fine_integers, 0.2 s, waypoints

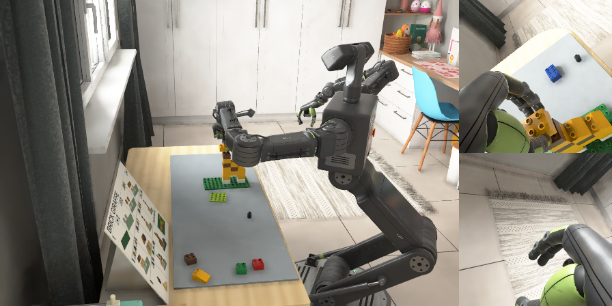R 301 -557 90, 0 2 -100, 97 -24 0, 50, tips 15 14 124, 24 79 125, 6 79 126, -10 40 66, -21 39 60. L 480 98 180, -3 -3 -100, -50 86 -1, 26, tips 15 -27 124, 23 -68 125, 6 -68 125, -10 -43 56, -22 -42 51. Base. Camera -180 1697 911, 34 -85 -40, -92 -38 1
30072,-55668,8989,-24639,-19218,-208,4956,1525,1445,12387,2365,7871,12532,613,7931,12560,-993,4041,6588,-2095,3897,5971,48034,9790,17995,8067,-29962,389,2567,1481,-2728,12393,2295,-6799,12508,584,-6790,12500,-991,-4317,5614,-2172,-4160,5118,0,0,0

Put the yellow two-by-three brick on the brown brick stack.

30092,-55659,8987,-24645,-19224,-211,4920,1537,1453,12389,2363,7888,12533,610,7925,12564,-997,4046,6605,-2061,3899,5969,47986,9892,17816,8073,-30001,352,1066,1705,-5466,11394,2217,-5469,12122,589,-5343,11949,-1007,-4305,5580,-2107,-4082,5180,3,1,0
